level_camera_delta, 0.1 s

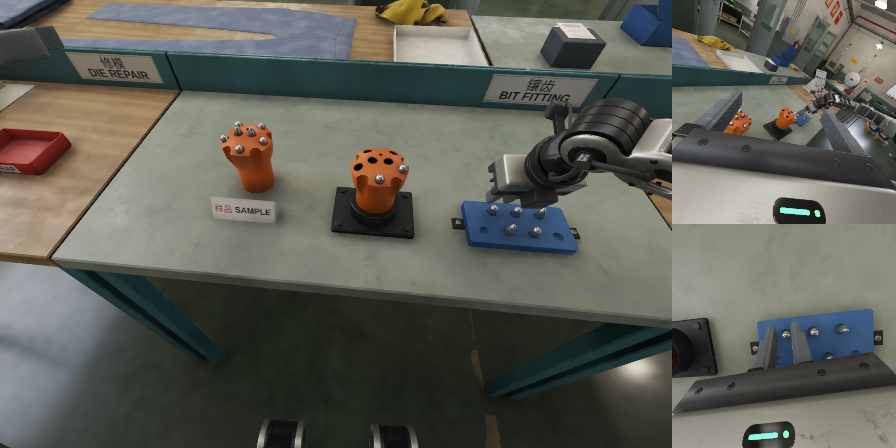R 289 393 364, 0 91 42, 100 0 -1, 20. L -279 120 307, 84 7 53, 53 -27 -80, 110. Base. Camera 450, 0 79 61, 100 0 0

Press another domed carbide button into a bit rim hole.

R500500500500500500500 B500500500
